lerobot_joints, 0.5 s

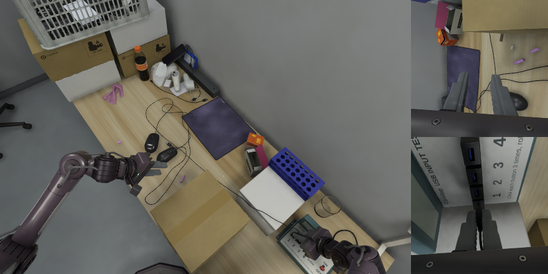R joints 13 51 -5 37 -69 2 -12, 419 -523 77, 35 40 -85, -76 65 -1, 7. L joints 14 22 -18 108 -67 -40 -38, 504 30 291, 42 -57 -70, -48 52 -71, 28. Torso joints 875. Base. Camera 185 -162 1080, 52 6 -85, 18 -98 3
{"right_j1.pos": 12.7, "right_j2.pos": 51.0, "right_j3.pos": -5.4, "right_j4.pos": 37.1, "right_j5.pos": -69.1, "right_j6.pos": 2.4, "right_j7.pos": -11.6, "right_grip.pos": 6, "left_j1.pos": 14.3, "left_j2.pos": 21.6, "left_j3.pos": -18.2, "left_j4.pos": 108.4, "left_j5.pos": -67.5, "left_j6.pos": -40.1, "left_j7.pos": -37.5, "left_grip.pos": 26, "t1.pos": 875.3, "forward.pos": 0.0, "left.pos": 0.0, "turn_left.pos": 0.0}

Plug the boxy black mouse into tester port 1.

{"right_j1.pos": 16.6, "right_j2.pos": 50.0, "right_j3.pos": -8.6, "right_j4.pos": 31.8, "right_j5.pos": -68.9, "right_j6.pos": 2.7, "right_j7.pos": -14.1, "right_grip.pos": 0, "left_j1.pos": 14.6, "left_j2.pos": 21.4, "left_j3.pos": -18.3, "left_j4.pos": 108.1, "left_j5.pos": -67.5, "left_j6.pos": -40.1, "left_j7.pos": -37.6, "left_grip.pos": 26, "t1.pos": 875.1, "forward.pos": 0.0, "left.pos": 0.0, "turn_left.pos": 0.0}
